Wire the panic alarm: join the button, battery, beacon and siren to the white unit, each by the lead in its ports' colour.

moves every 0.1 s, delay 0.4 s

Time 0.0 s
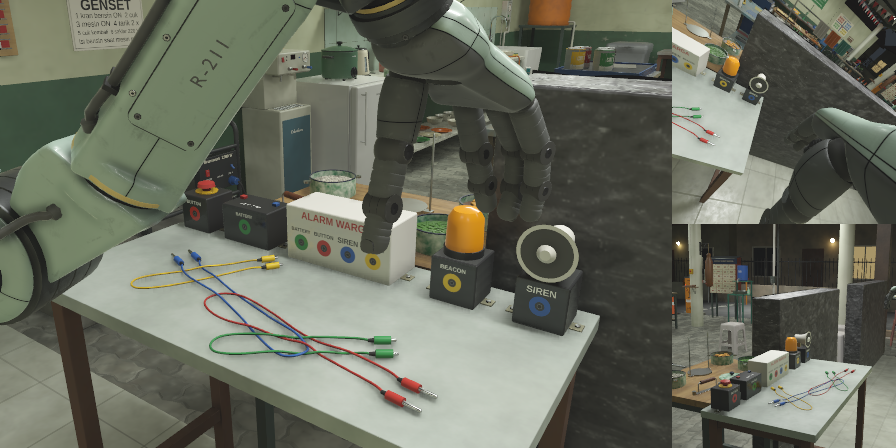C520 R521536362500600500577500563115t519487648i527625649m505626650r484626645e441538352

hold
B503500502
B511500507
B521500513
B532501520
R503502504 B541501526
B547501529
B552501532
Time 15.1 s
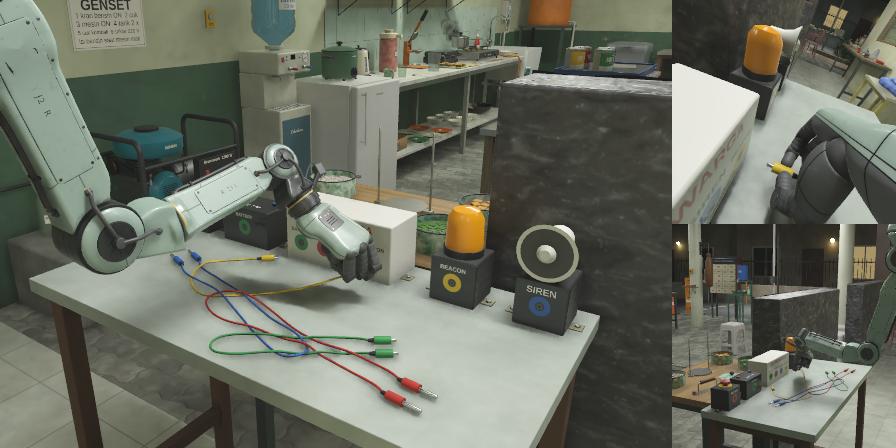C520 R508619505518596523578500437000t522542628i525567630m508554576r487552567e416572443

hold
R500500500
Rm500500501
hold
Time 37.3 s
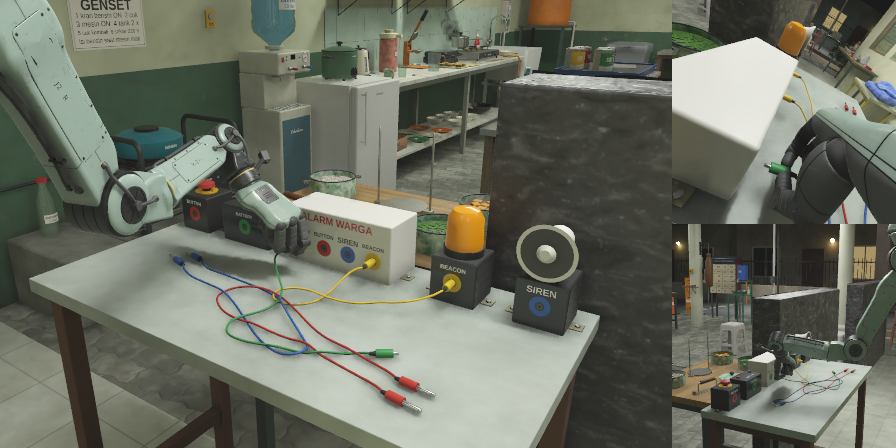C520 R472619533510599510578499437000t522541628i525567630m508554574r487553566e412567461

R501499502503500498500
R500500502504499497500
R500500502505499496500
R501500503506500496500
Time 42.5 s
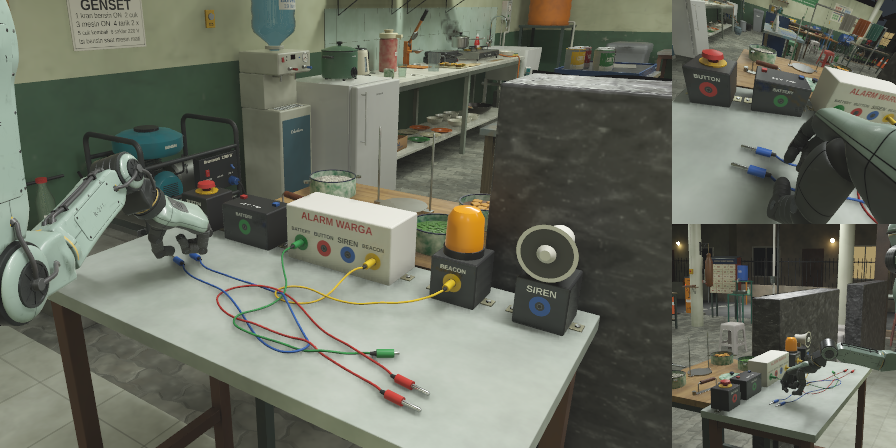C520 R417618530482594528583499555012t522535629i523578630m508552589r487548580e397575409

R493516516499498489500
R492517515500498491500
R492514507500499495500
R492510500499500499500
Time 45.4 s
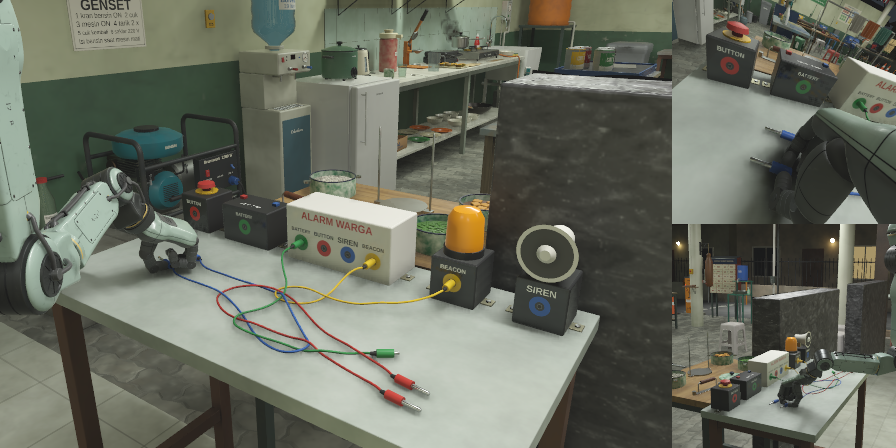C520 R409629534486597521582500558000t523541627i525567629m508551586r487548576e398576415

R539488485500518498500t502516492i503485492m500500496r500501497
R545494482500521498500t502519490i504482489m500501497r500501497
R546495481499522498500t503521488i505480487r500501497
R546496482499522498500t503524486i505478485m500502499r500501498
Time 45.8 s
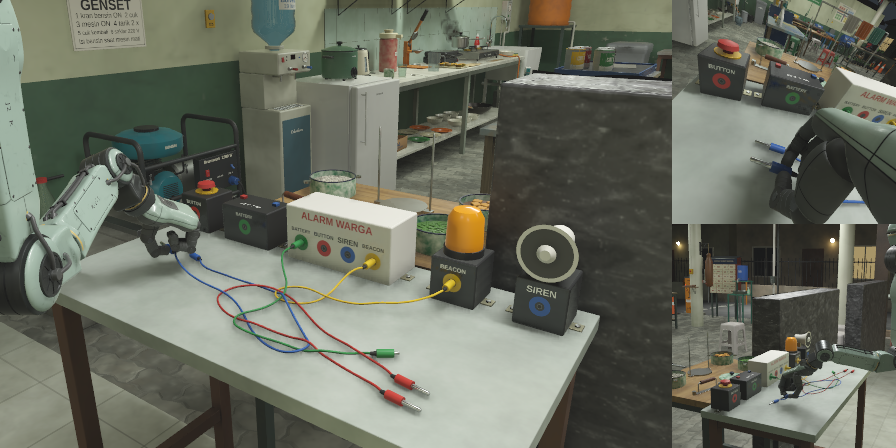C520 R412618533487597522584500554000t523542628i525567630m508552581r487549572e398576416

R546496482500523497500t504526483i506476483m500502499r500502499
R547497482499523497500
R547498482499522497500
R547499482499522497500
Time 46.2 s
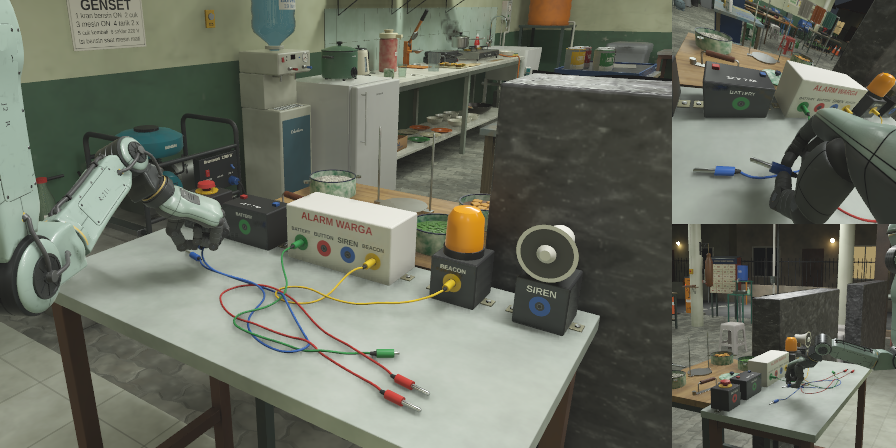C520 R431614526495597524596498527000t523542628i525567630m508552577r487550568e397576416

R546499483499522498500
R546500483498523498500
R546500483498523497500
R546501484498522497500
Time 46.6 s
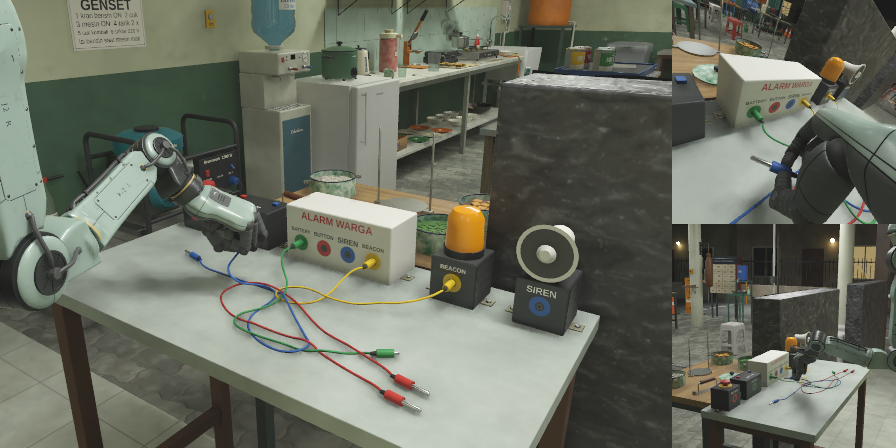C520 R453613518506597524600495493000t523542628i525567630m508554576r487552567e398576421

R544502485498520498500
R537506492499516499500
R529510500499511499500
R519512506499506499500
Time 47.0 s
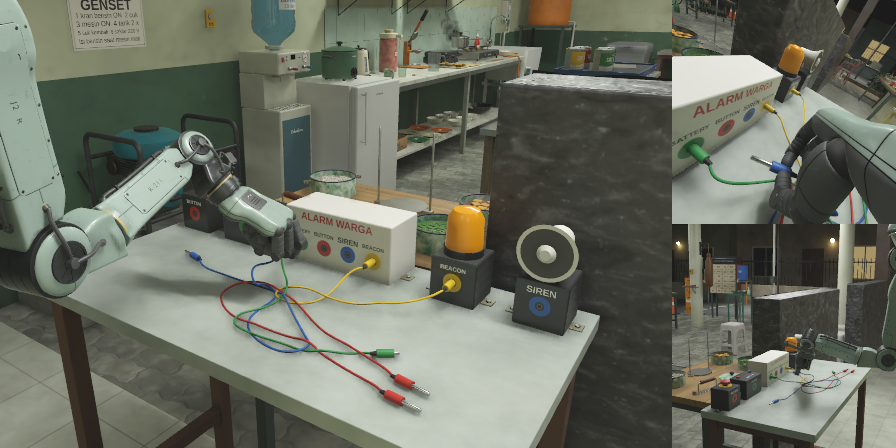C520 R473613511516597519591493460000t523542628i525567630m508554576r487552567e402575430

R510512509
R506508508
R504503507500500499500t503524485i505477484
R504501506t503522487i505479487
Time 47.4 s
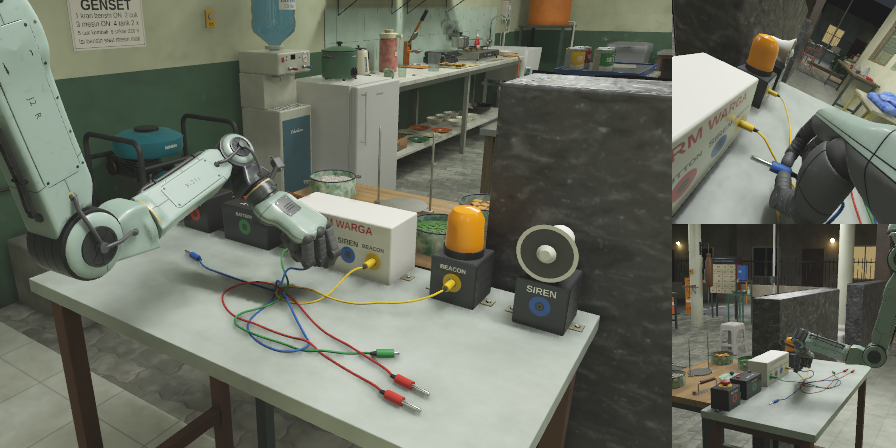C520 R490615507520597513579491440000t523542628i525567630m508554576r487552567e409574441

R504500506t502518490i504483490m500500498r500500498
Rt501514492i503486492m500501498r500501498
Rt501511494i502489494m500500499
Rr500500501
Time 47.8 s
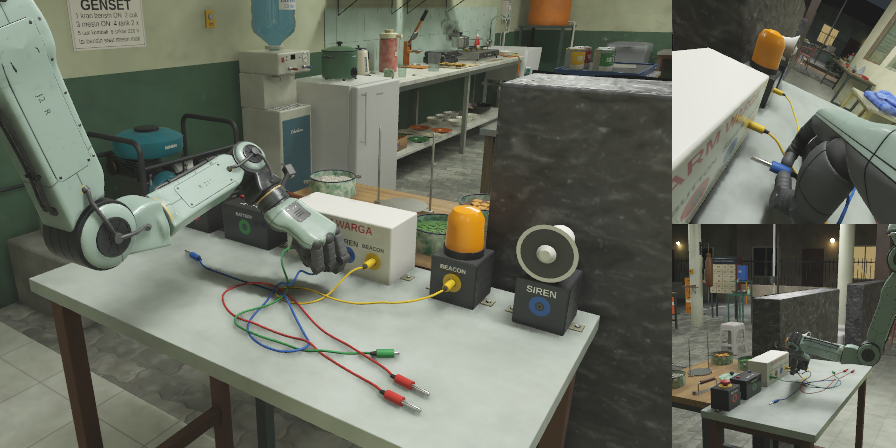C520 R493619511521597512578490438000t523542628i525567630m508554576r487552567e412572445

R500500500
hold
R501500501499500501500
R501500501498501502500m500500501r500499500
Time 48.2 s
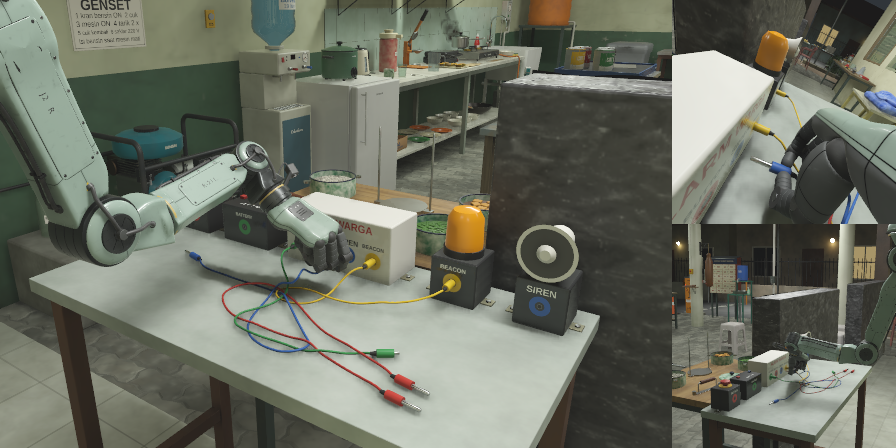C520 R494619512522597512578490438000t523542628i525567630m508555574r487553566e412572447

R502499502497501502500
R502499502496501502500
R502500502496501502500
R502500502497500502500
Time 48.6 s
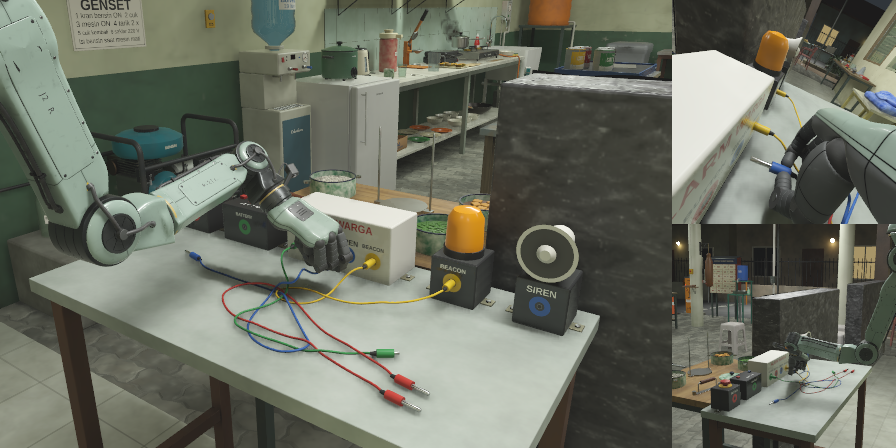C520 R494619512521597511578490438000t523541628i525567630m508554574r487553567e413572447

hold
hold
hold
hold
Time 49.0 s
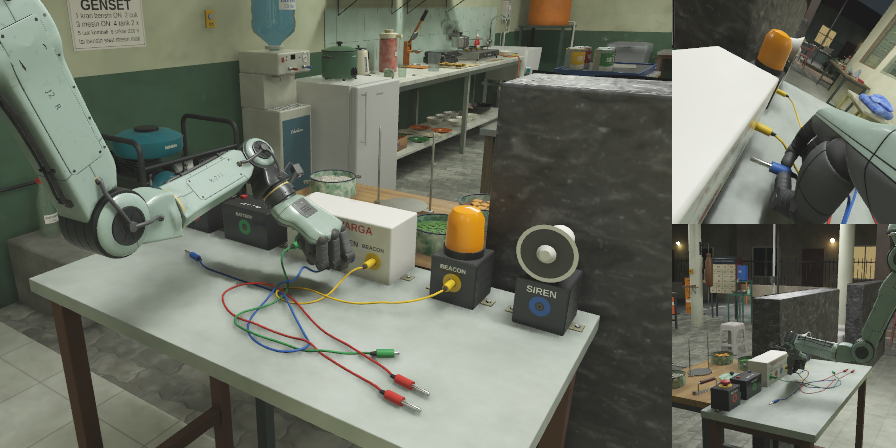C520 R495619513518598506577489438000t523541628i525567630m508554575r487552567e415570451

R501500501501500499500
R502500502502500499500
R502500503
R503500504501500499500
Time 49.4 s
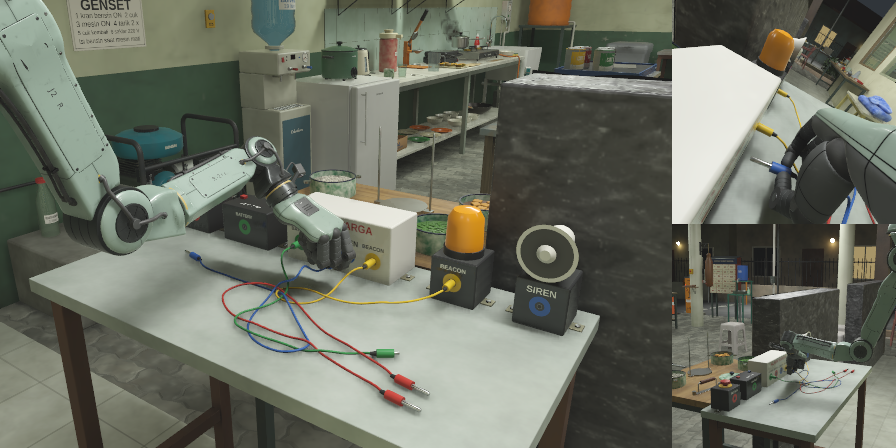C520 R495619513517598504578489438000t523541628i525567630m508554575r487552567e416570452

R503500506
R503500507
R503500506
R503500505
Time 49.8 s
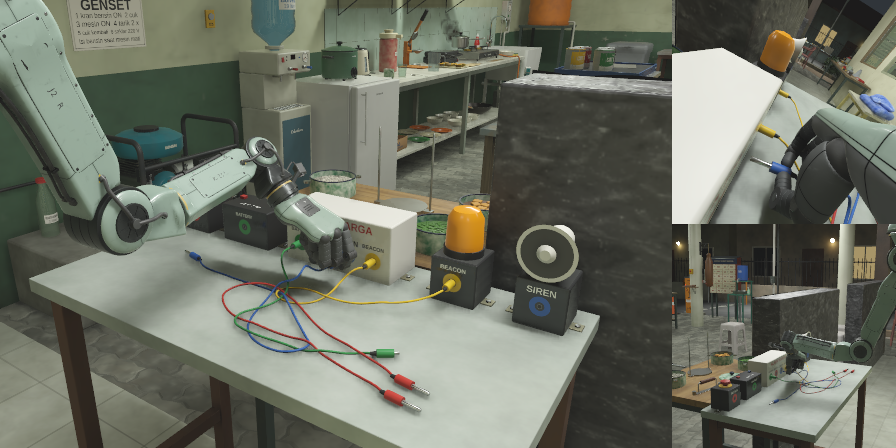C520 R496619514518598506577490438000t523541628i525567630m508554575r487552567e416570452

hold
R500500501
hold
hold
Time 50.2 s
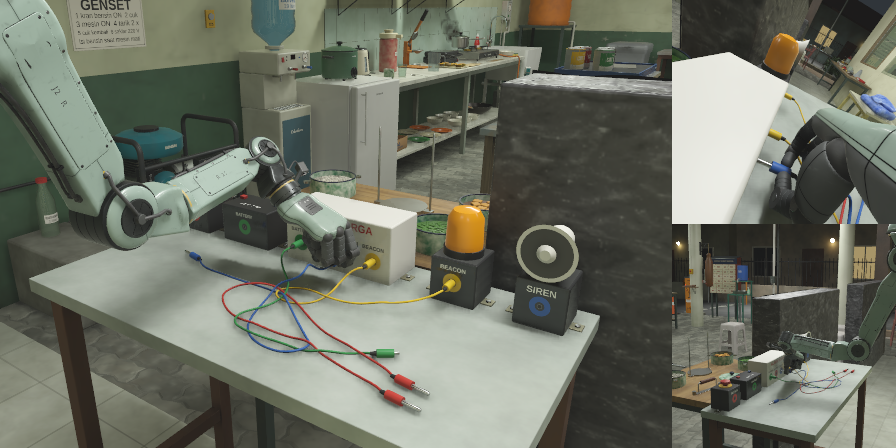C520 R498619517519598507577489438000t523541628i525567630m508554575r487552567e417569454

R497500496
R494500491
R493500489
R493500491
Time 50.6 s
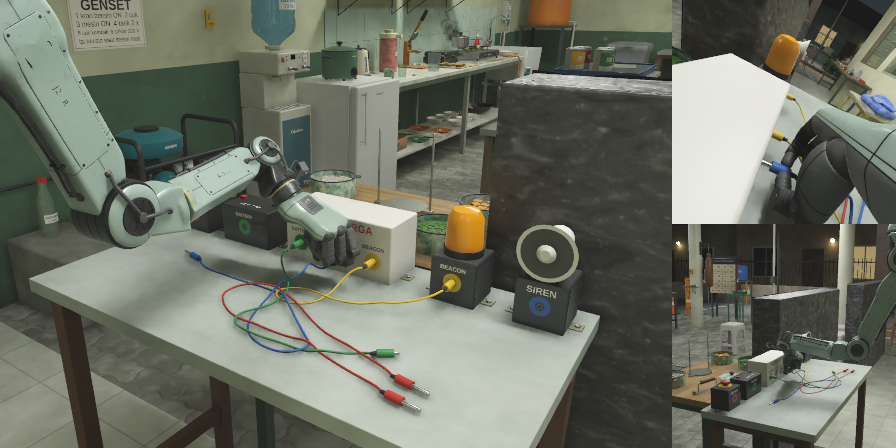C520 R498619517519598507577489438000t523541628i525567630m508554575r487552567e417568455

R496500495
hold
hold
R503501500499501501500
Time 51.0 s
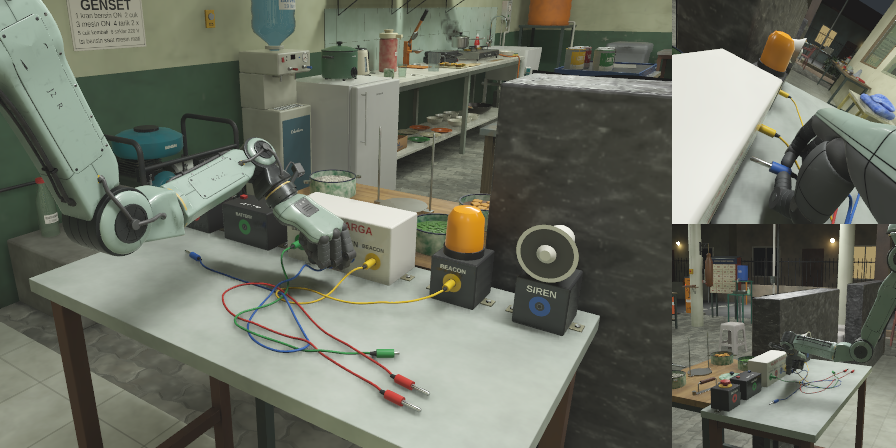C520 R495619514519598507577489438000t523541628i525567630m508554575r487552567e415570452

R505501501498501502500
R506501503498500502500
R505501504498500501500
R505500506
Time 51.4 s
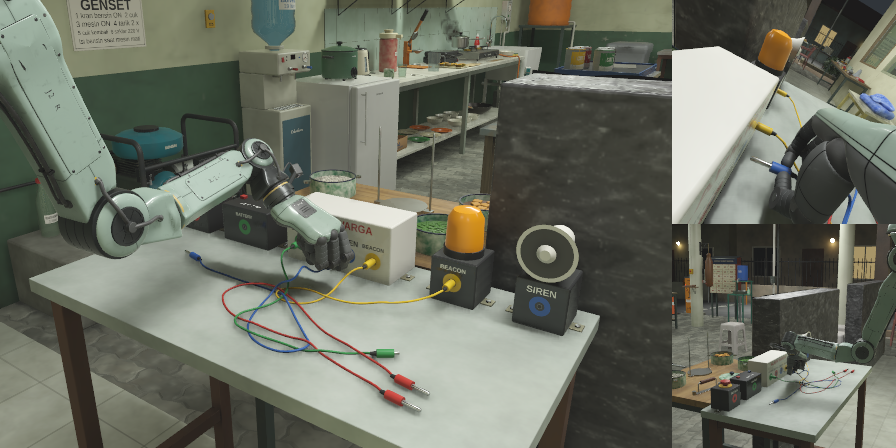C520 R495619513519598507577489438000t523541628i525567630m508554575r487552567e415570450

R504500507
R503500506
R503500506t502514493i503488493
R503500508t503516491i503485491
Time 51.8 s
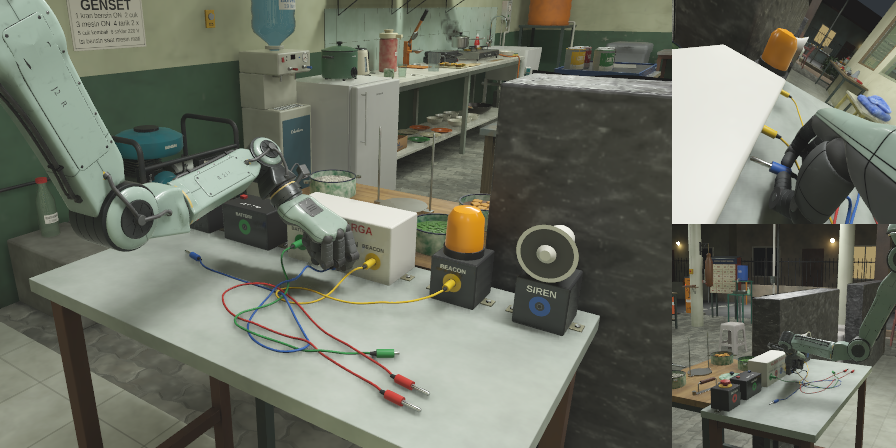C520 R497620514517598504577489437000t523541628i525567630m508554575r487552567e417569454

R503500508t504519489i503483489
R502500506t506521488i502480487
R502499504t506524486i503478485
Rt507526484i505476483
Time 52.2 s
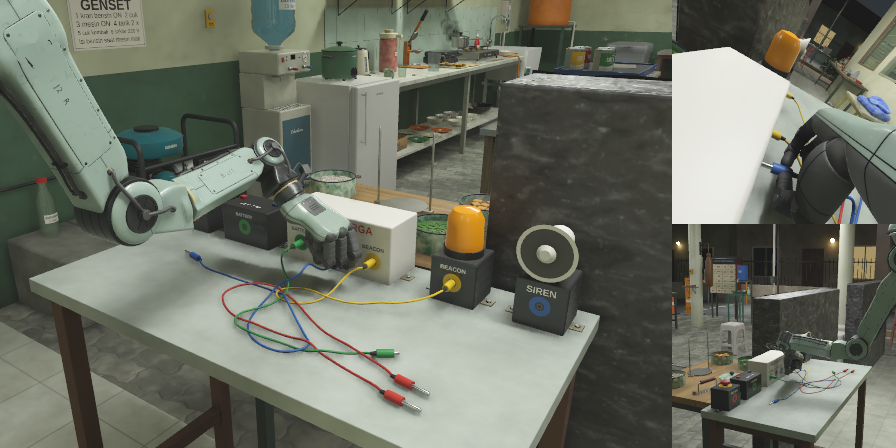C520 R498620516517598503577489437000t521542628i527567630m508554575r487552567e418568456

hold
hold
hold
R499500499
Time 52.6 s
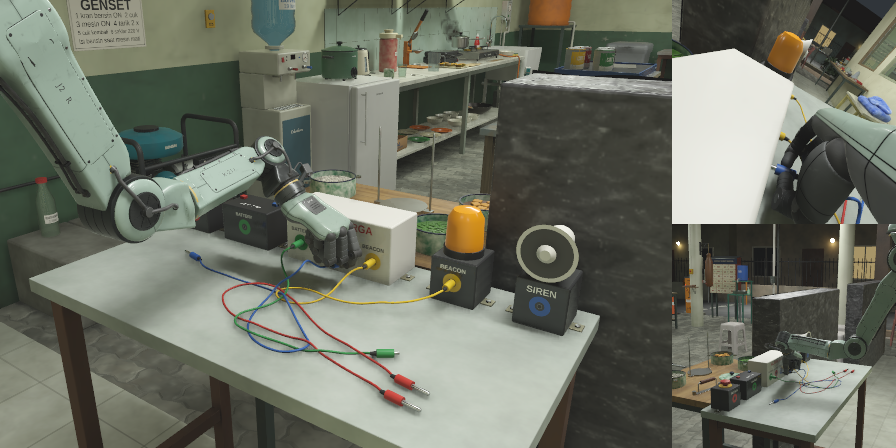C520 R498620517517599503577489437000t521542628i525567631m508554575r487552567e419567457

R497500495
R495500492
R494500491t505523486i505479485
R494499491t505519489i504482488m500501498r499501498
R494500492t504515492i503486491
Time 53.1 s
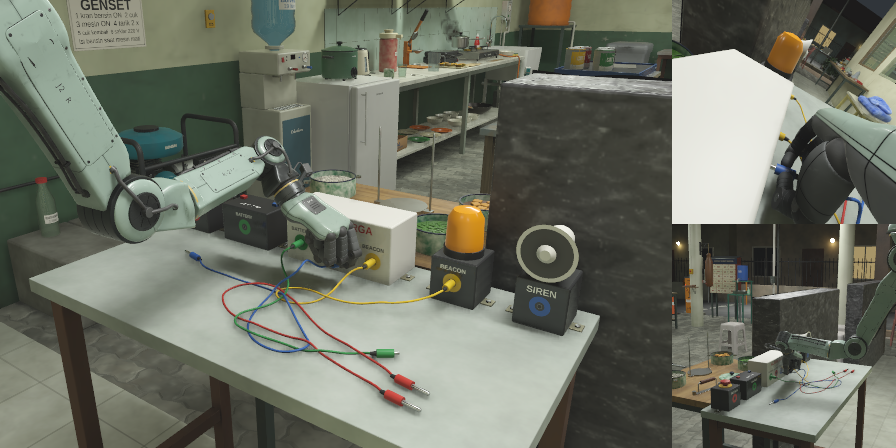C520 R498620517517598504577489437000t521542628i525567631m508554575r487552567e419567457

Rt503511494i502489494m500500499r500501499
Rm500499501r500500501
R500500500
hold
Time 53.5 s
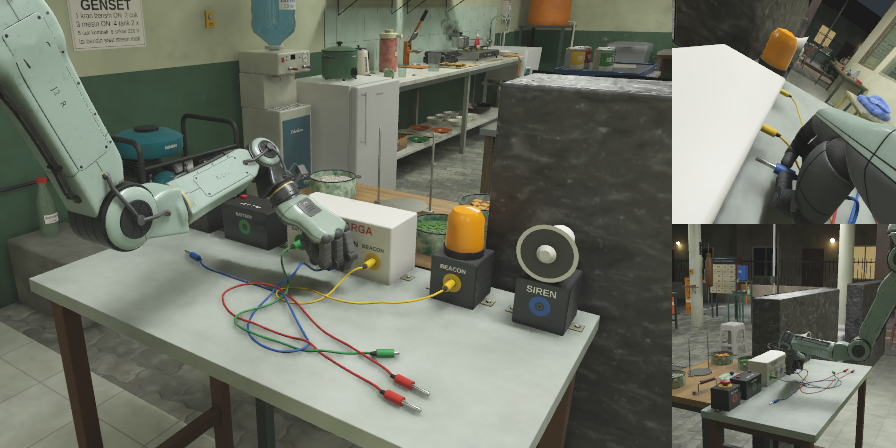C520 R496620514517598504577489437000t522542628i525567630m508555575r486552566e416569453

hold
hold
R500499501501499499500
R500499502503498498500
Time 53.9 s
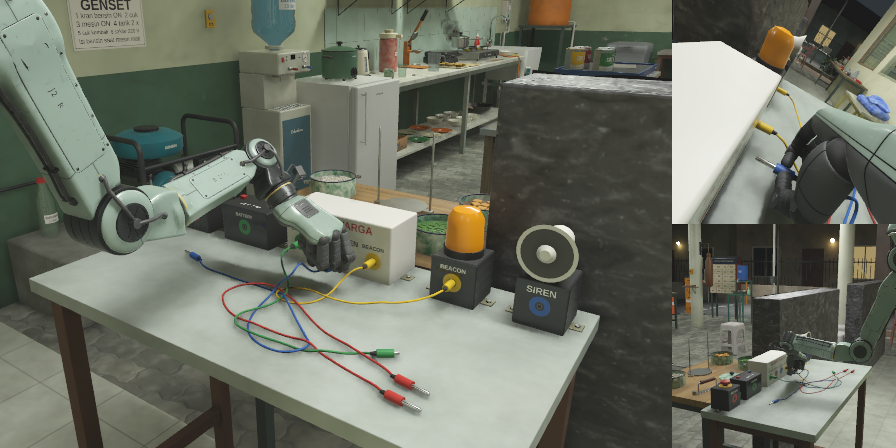C520 R495620513517598504577489437000t523542628i525567631m508554574r486552566e416570452

R500498503504497497500
R500497504505497496500
R500497505506497496500
R499498505506496497500
R500498505504497497500
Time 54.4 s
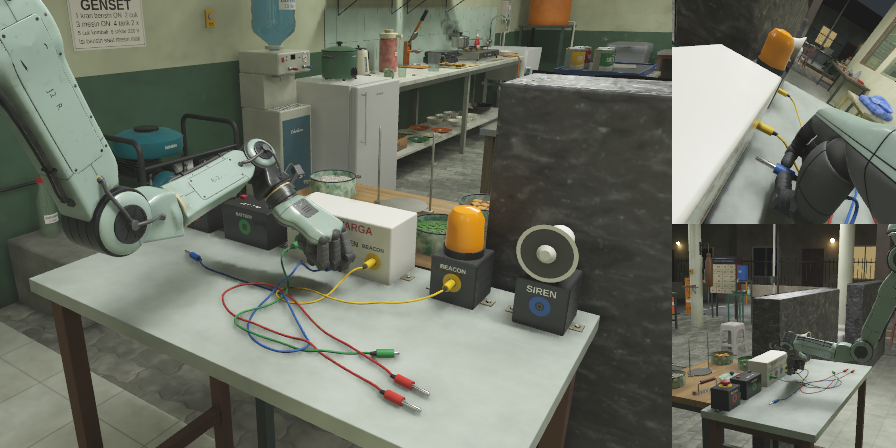C520 R495620513518598506578489438000t523542628i525567631m508554574r486552566e415570451

R502499505503499498500
R504500506
R505500507
R505500506
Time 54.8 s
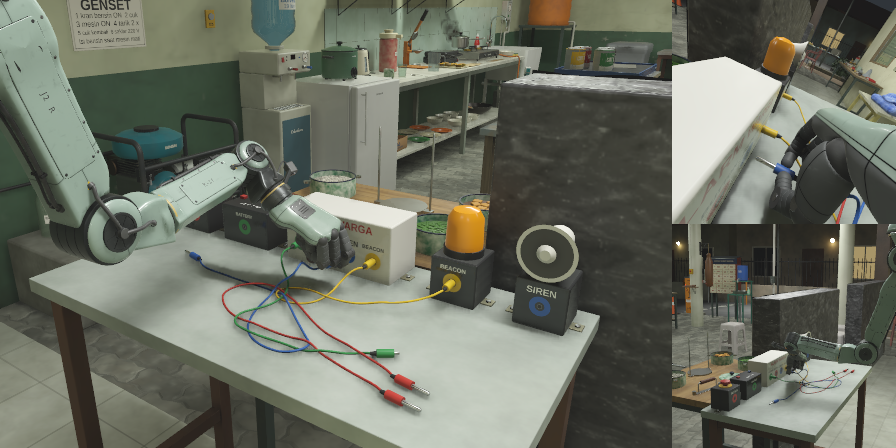C520 R495618516523596515581490442000t523542628i525567631m508554574r486552566e412572447

R505499505
R505499504t503513493i502488492m500500501r500499501
R504499503500499500500t503512494i502489493
hold
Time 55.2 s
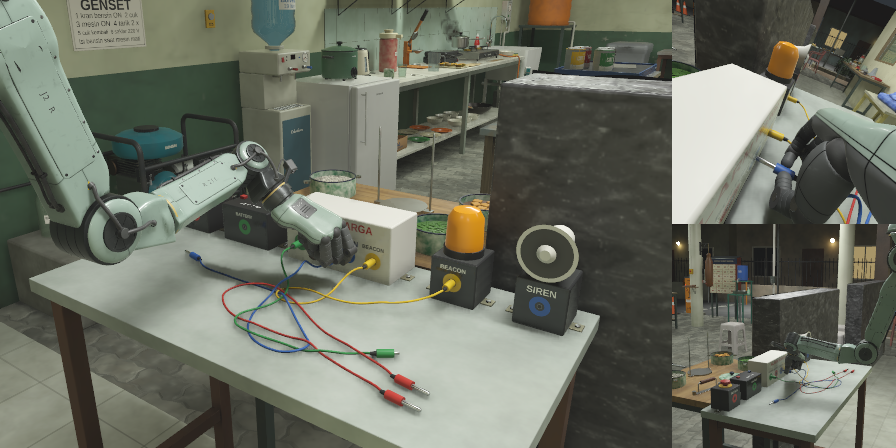C520 R497618518524595518581490442000t523542628i525567631m508554574r486552566e413571448

Rt504513494i503488493
Rt504516492i503485491
Rt504519490i503483489
R501499502t504521488i503479485
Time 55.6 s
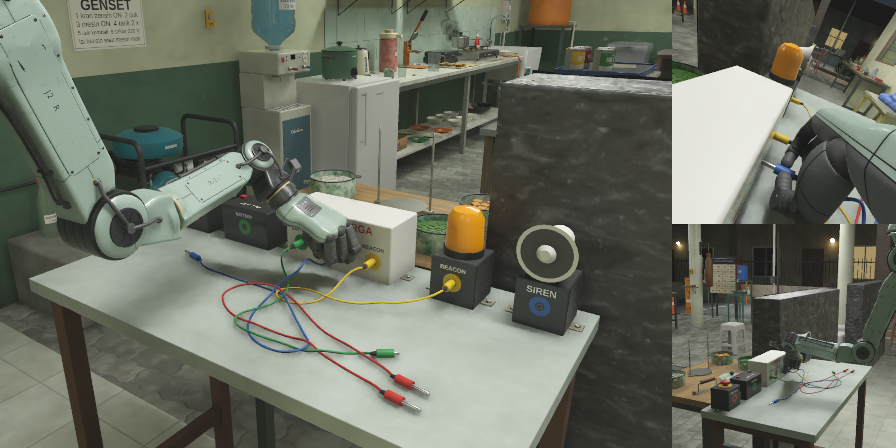C520 R499618520524595518581490443000t523542628i524567631m508554575r486552567e414571450

Rt505524485i504476482
R498499499t506526484i505475481
R496500495i506476482
R494500491
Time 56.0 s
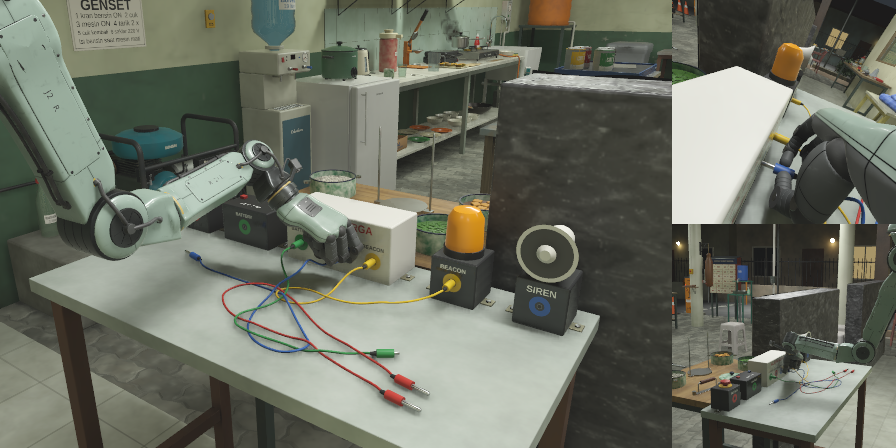C520 R499618520524595518581490443000t523542628i526568631m508554575r486551567e414571450

R493499490
R494498491t505522487i505480486m500500499r500501499
R494500492t504518490i504483489m500501498r500501498
R496501495t503514492i503487491r500501498
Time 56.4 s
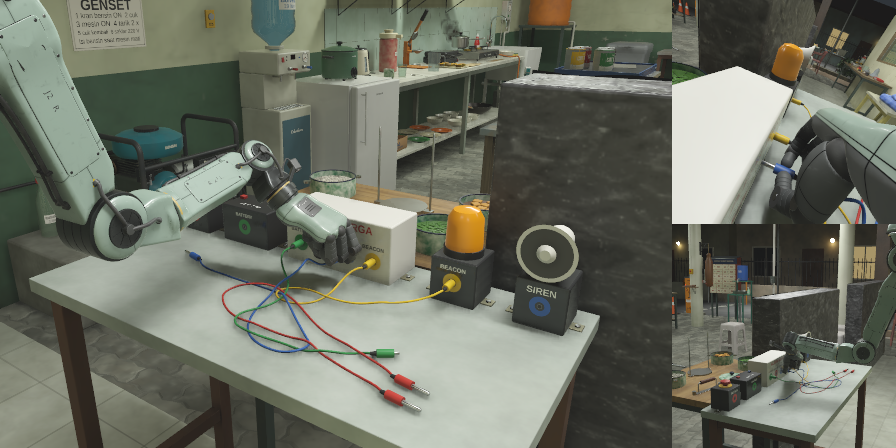C520 R498618520524595518581490443000t523542628i525567631m508554575r486551567e414571449

Rt503511494i503489493m500500499
Ri502489493m500499501r500500501
hold
hold
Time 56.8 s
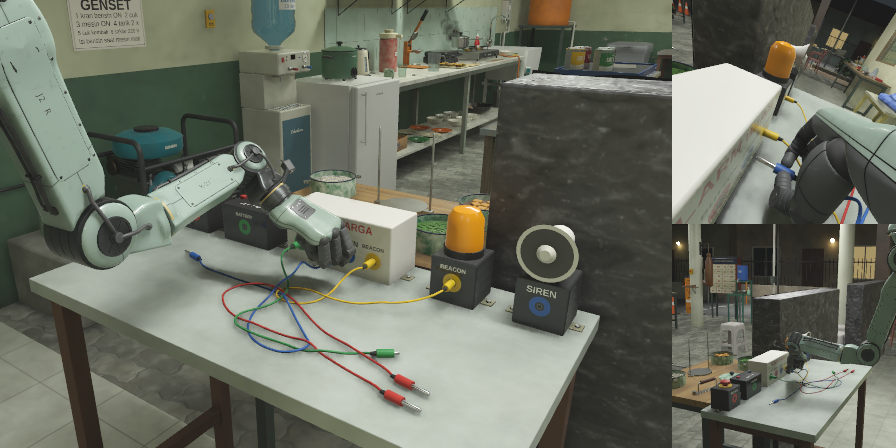C520 R496618515524595518582490443000t524542628i525567631m508555574r486552566e411572445

hold
hold
hold
hold
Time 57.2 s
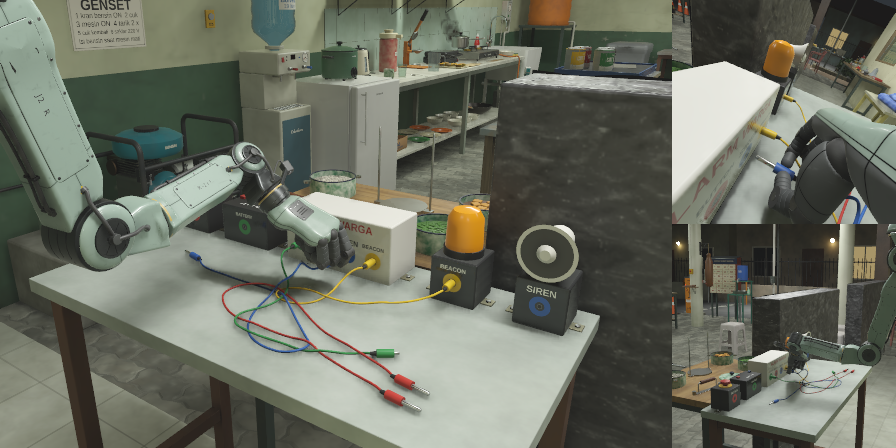C520 R495618515524595518581490443000t524542628i525567630m508554574r486552566e411573444

R501500500499501501500
R501500500497502501500
R502500500496503502500
R503501500495503503500
R503501500495503504500
R502500501495503504500
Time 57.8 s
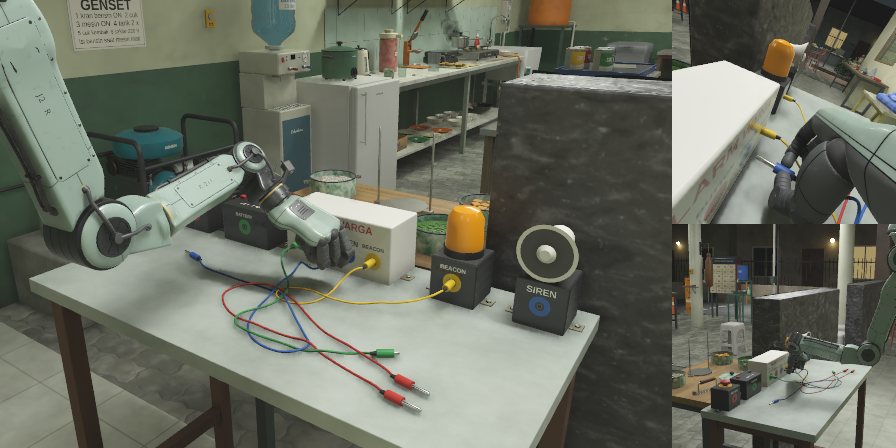C520 R495618515523596517581490442000t524542628i525567630m508554575r486552567e412572445

R502500501496503503500
R503499502497502502500
R504499504
R504499506
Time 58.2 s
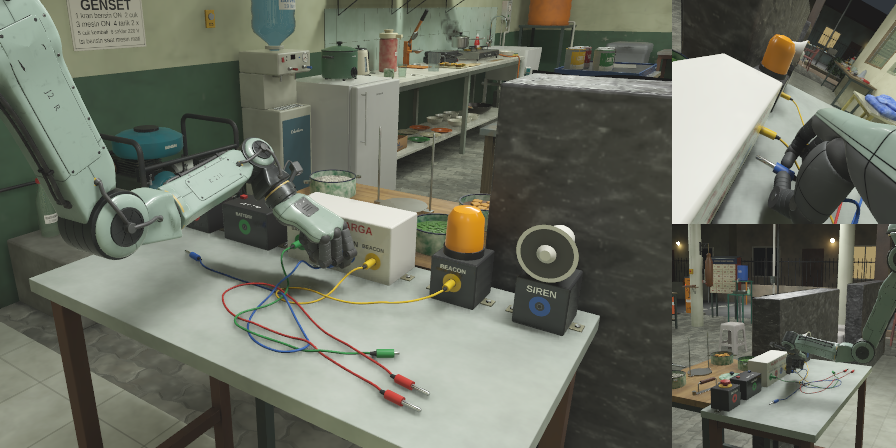C520 R496618515520598509579490439000t524542628i525567630m508554575r486552567e415571450

R504500507
R504499507
R503499504
Rt502514493i503486491m500500501r500499501
